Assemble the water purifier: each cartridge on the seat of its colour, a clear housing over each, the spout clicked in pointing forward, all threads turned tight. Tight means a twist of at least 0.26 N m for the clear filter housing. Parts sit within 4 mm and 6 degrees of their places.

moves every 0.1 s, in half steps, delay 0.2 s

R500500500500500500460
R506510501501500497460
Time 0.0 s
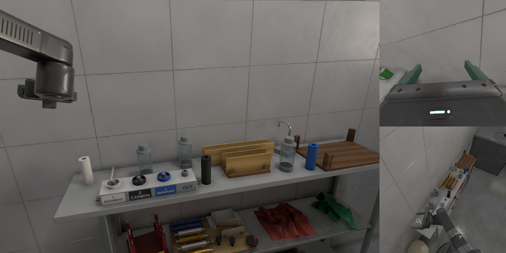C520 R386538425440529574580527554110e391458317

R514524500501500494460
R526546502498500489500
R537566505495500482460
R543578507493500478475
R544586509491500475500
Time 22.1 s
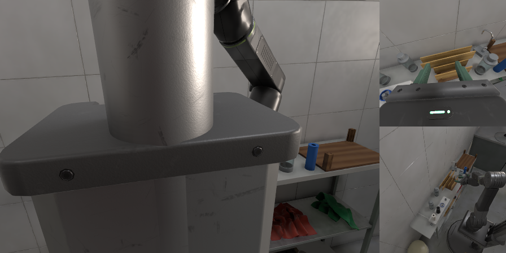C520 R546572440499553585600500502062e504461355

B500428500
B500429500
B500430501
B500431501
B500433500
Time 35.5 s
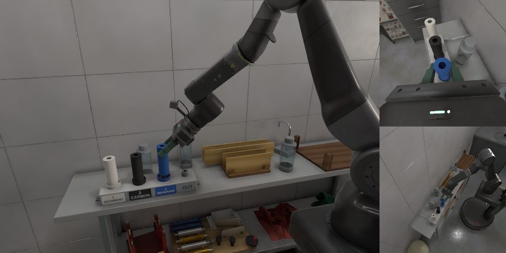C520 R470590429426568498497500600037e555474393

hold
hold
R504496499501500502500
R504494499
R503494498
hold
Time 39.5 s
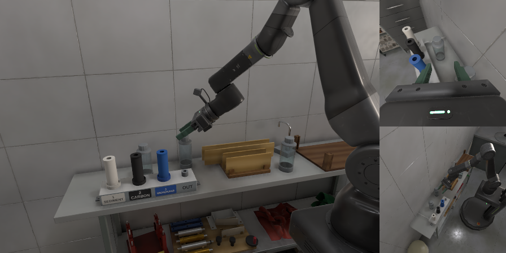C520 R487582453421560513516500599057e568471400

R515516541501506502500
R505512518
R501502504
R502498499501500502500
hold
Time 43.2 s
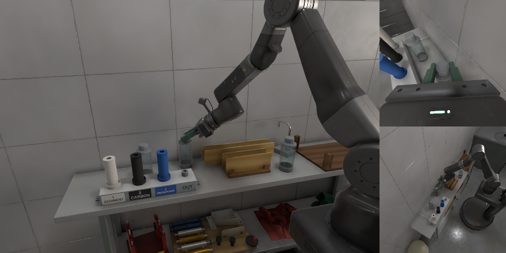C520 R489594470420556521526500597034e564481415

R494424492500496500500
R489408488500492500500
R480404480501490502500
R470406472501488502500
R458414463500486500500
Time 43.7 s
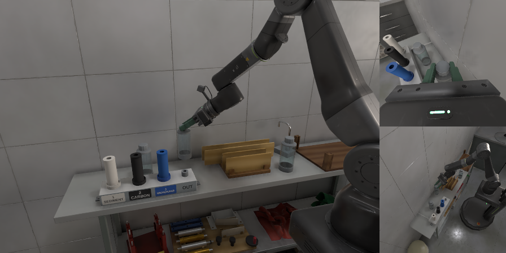C520 R488579468420556519523500597034e568474405

R450422457500486500500
R441432451501486502500
R435442445501484502500
R430454441500486500500
R427462438500486500500
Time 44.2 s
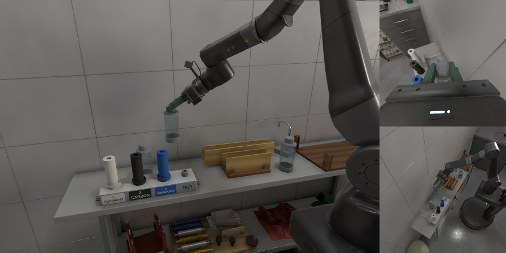C520 R475557458418556508510500599034e570468393

R425470437501486502500
R425476437501486502500
R424480435499484503500
R424482435498484501500
R424488435500486500500
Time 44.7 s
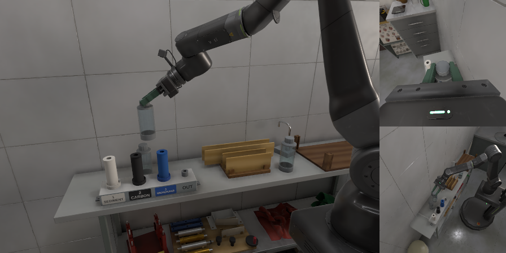C520 R452547439418556496495500600034e561469386

R425496434501488502500
R431510440501490502500
R442522452500492500500
R464530471
R486528486499498503500
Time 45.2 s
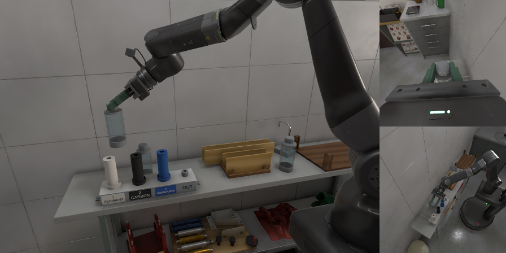C520 R433547423418556487484500599034e552473384

R500516493
R504504499500500500500
hold
hold
R502506496
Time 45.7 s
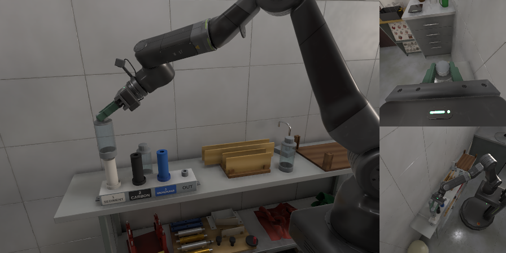C520 R427553419419556485481500598034e547476384

R502518496
R500538500498500501500
R501554504497500499500
R502568506497500499500
R503574505496500501500
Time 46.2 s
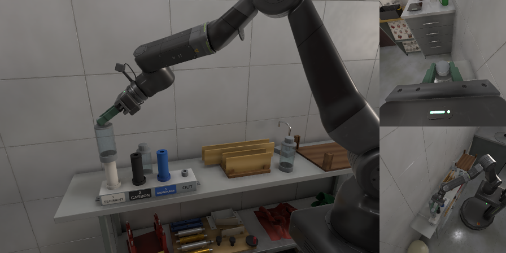C520 R427558419419556484481500598034e545478385

R503568505
R502554506497500499500
R501536502
R503522498
R505508489
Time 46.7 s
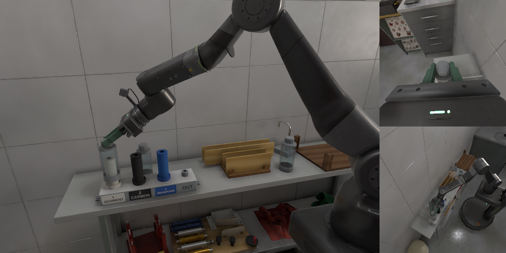C520 R427578421419556483481504598034e537486392

R506504484
R504506485504500499500
R502500496506500501500
R502500496506498501500
hold
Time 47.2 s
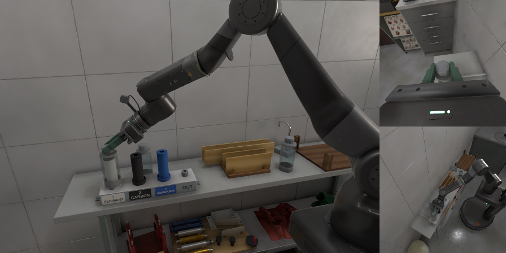C520 R427580419419556483482503598034e536486391

hold
R502498499500500500500
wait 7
R502498499500500500525
hold
hold
hold
hold
hold
R504494499503500501500
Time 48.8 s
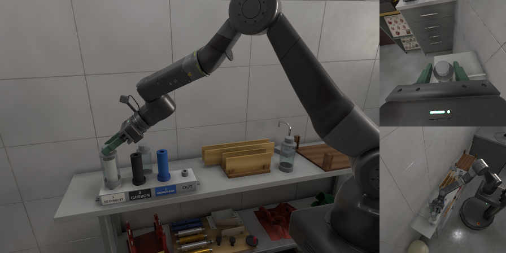C520 R427580419419556483482503598059e536486391

R512482499506500501500
R522472504
R538474525501500502500
R550486546
R555500562499502503500
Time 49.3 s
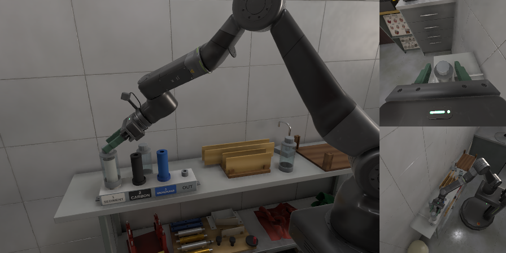C520 R430577420419556485481500598059e541482391

R558510569
R558518572499502503500
R556520571501502504500
R551524567
R544524559501502502500
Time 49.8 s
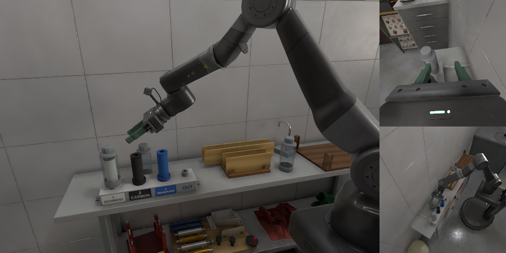C520 R444578437417554485483500599059e546482400

R527526540
R512524521
R504512509
R503502501
hold
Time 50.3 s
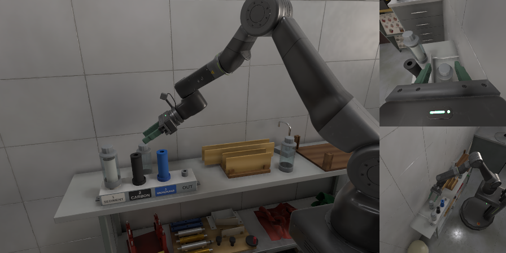C520 R452585450416553487484499599059e547487410

hold
R493514497
R485530496498500501500
R482536495
R486530497
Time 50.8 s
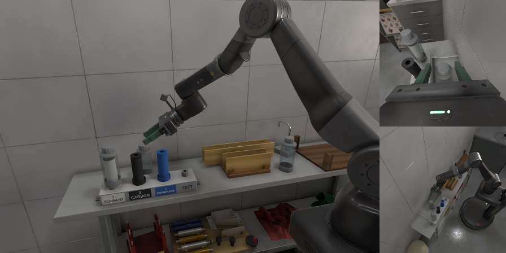C520 R452587451416553487484499599059e546488410

R493514497
hold
hold
R503498498500500500467
hold
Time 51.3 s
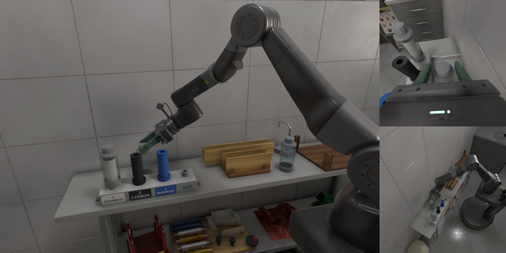C520 R448594450416553486484500599059e542492413

R502498499
hold
hold
hold
hold
hold
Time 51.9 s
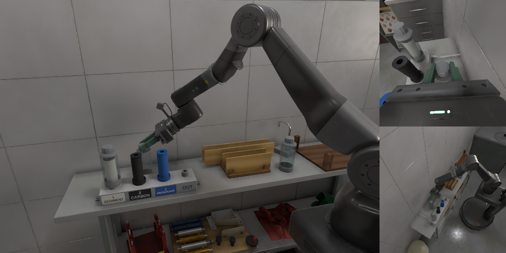C520 R448594450416553486484501599034e542492413

R502498499500500500492
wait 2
R503476498
R503454498
R502428496501502502500
R502412492
R502404484500502500500
R501404480
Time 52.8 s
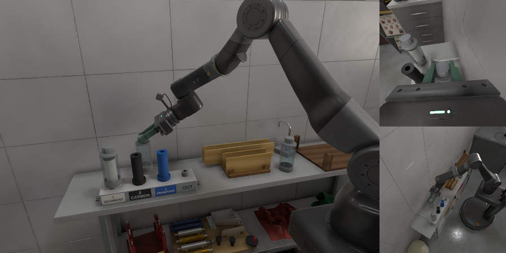C520 R448580449416553487485500599034e547485407

R501406468500502500500
R500412457
R499422441501502502500
R500436431
R501456422500502500500
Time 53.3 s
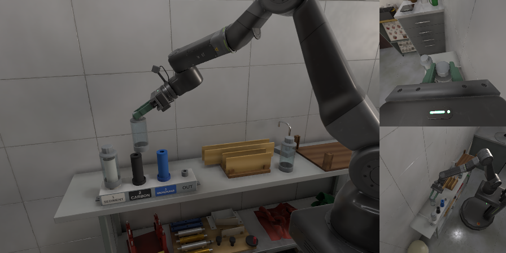C520 R448558441416553488487500599034e555475396

R501474425
R499498448
R500518474
R502516492
hold
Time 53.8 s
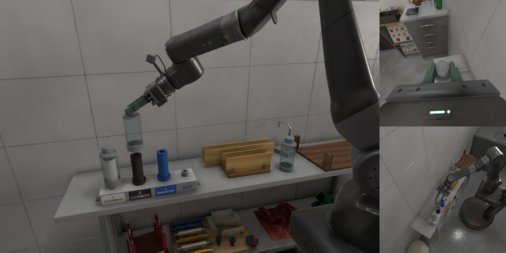C520 R448551424416553490488500599034e561468383

R503498498
hold
hold
R504506499
R506516501
R502536503
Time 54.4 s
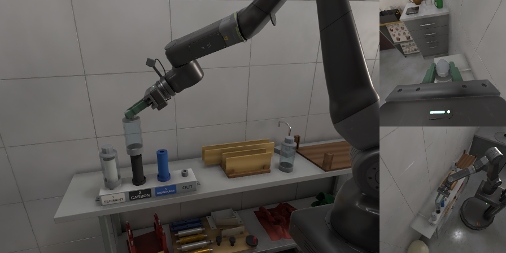C520 R448553423416553489488500599034e560469384

R502556503497500499500
R502572506496500501500
R503576508496500501500
R502568506497500499500
R502554503497500499500
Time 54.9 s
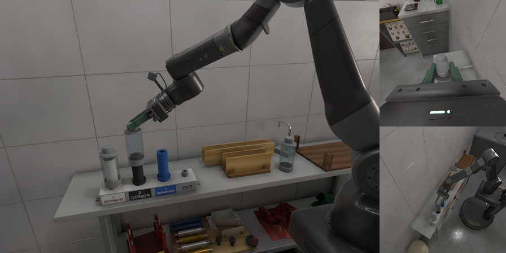C520 R448565424416553489488502599034e555473388

R504536502
R504520499
R503510491
R503504483
R504504485504500499500
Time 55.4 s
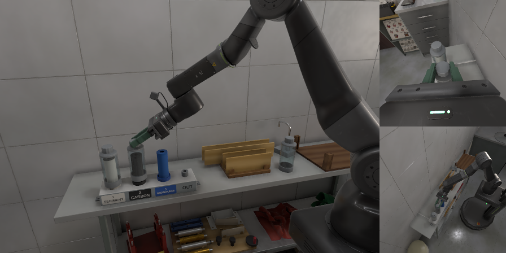C520 R448579426416553488488504599034e549478395

R503500493507500500500
hold
hold
R503500498506500501525
hold
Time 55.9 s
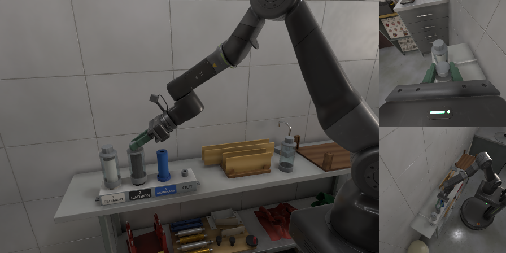C520 R448580424416553489488502599034e548478394

hold
hold
hold
hold
R503494501
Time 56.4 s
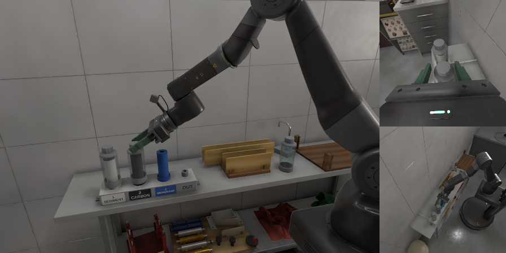C520 R448581423416553490488500599059e548478394

R513478501
R528464503
R558468507500502500500
R585482513500506500500
R600492517500512500500
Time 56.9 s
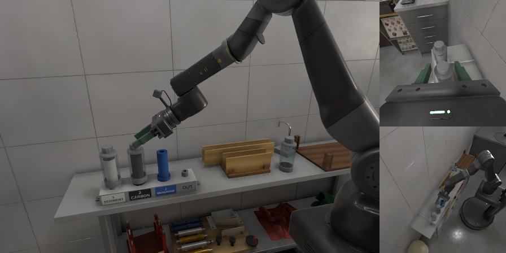C520 R455575425416553491489500599059e555474392

R606498519501518497500
R607502520501522497500
R607504520501524497500
R608504522499524496500
R606504523498524497500
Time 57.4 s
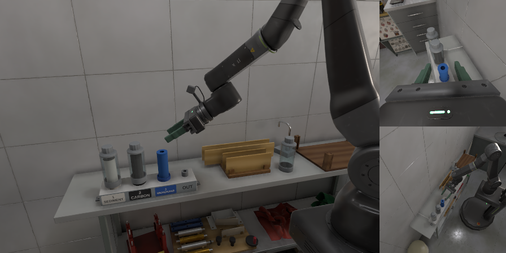C520 R483575431416554506507500600059e571466389

R606506523499526498500
R608508522501526497500
R608508522499524496500
R608506522499524496500
R608506522498526497500
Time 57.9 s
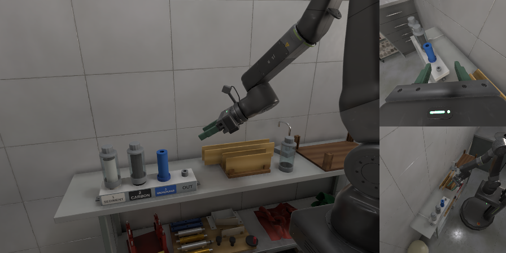C520 R510577437421556523528500596059e583462385

R607506520498526497500
R608508522499524496500
R608508522499524496500
R608506522499526498500
R608506522499526498500
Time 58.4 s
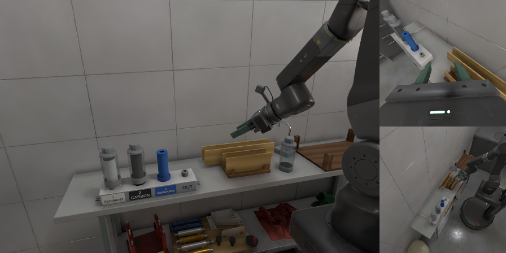C520 R543579444431559541552500586059e596459379

R608508522498524497500
R609508524498524497500
R609510524498526497500
R606510523498524497500
R605512524498518497500
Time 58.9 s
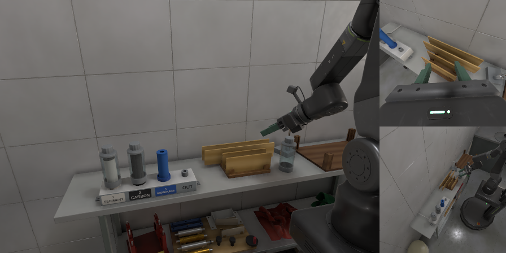C520 R573581450444561555571501571059e603459378

R598516524499514498500
R572520522
R544520516
R520512508499502498500
hold
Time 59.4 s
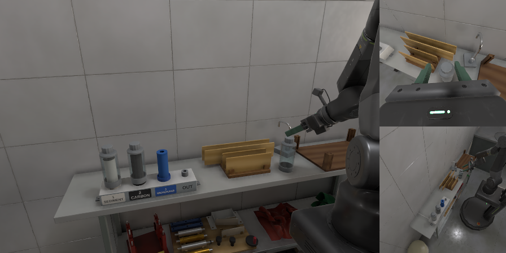C520 R595586456450562560577501563059e611461387

R497500499
hold
R498502501
R493516507
R486530512
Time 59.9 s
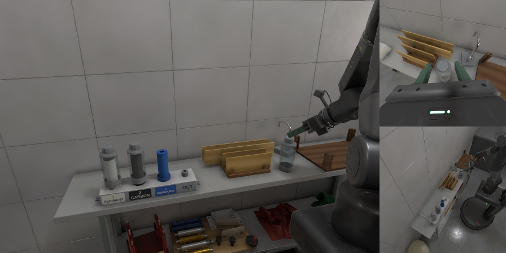C520 R596586456451563560578500563059e611462387

R487536513
R491532511
R494518506
hold
hold
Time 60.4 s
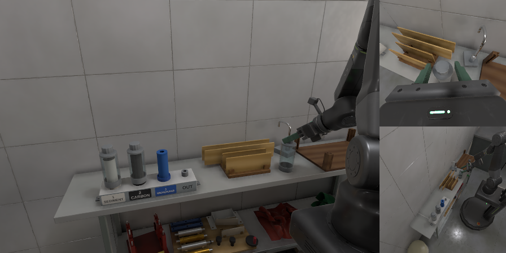C520 R593594459451563560578500563059e614466399

R499500498502500499467
hold
hold
R499498498
hold
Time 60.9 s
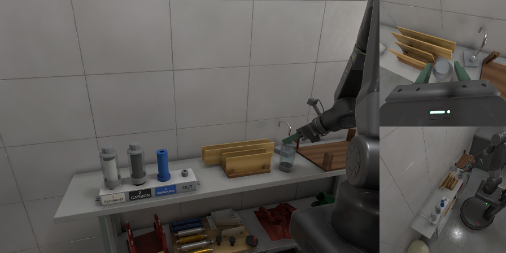C520 R593594459451563561578500563036e615466400

hold
hold
R499500498500500500491
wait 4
R499476498
R497448499500498500500
R491422497500494500500
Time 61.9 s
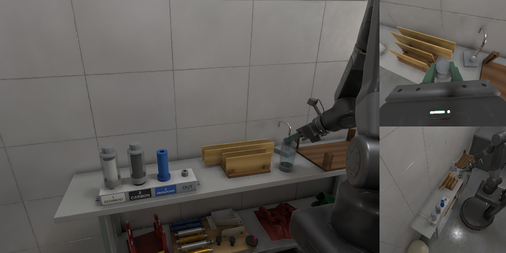C520 R593592459451563561578500563034e613465397

R487406494500490500500
R474398493500486500500
R457402490500482500500
R435420485501478502500
R417442480501476502500
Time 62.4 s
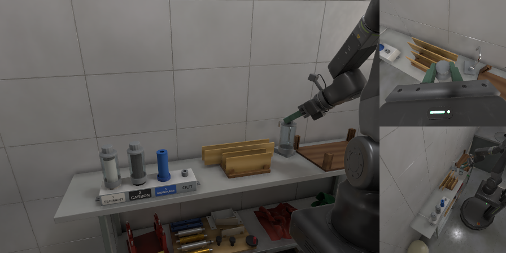C520 R589570458446563556572500570034e605458373

R404464478501474502500
R397480475501474502500
R395488476500476500500
R395488476500476500500
R394488474501476502500
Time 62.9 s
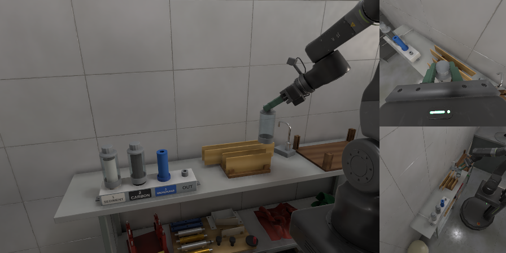C520 R564559452434563542554500584034e602458358

R394490474499476503500
R397490475500474500500
R397490475500474500500
R395488476499476503500
R397488475499476503500
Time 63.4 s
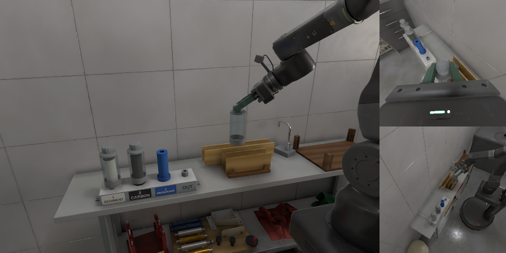C520 R535556444427563525532500595034e601458361

R397488475500476500500
R397490475500474500500
R397490475501474502500
R398490476501476502500
R400488475498476501500
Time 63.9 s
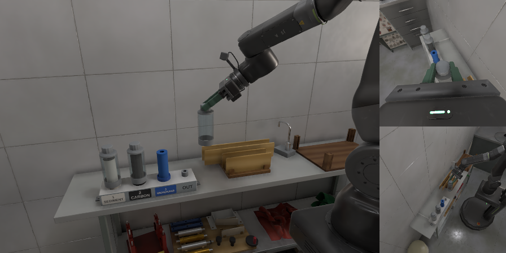C520 R503552436423563505507500600034e591459371

R400490475498478501500
R402494476500484500500
R409498479501488502500
R433506487
R460514493
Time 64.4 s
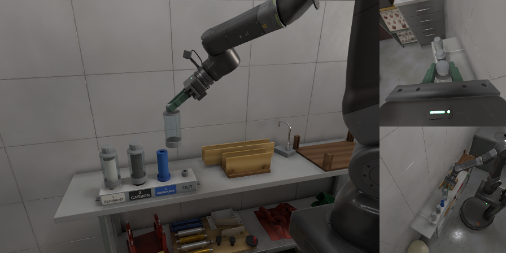C520 R475551429423563491489500599034e577462379

R483510497
R499502498500498500500
R504498499
hold
hold
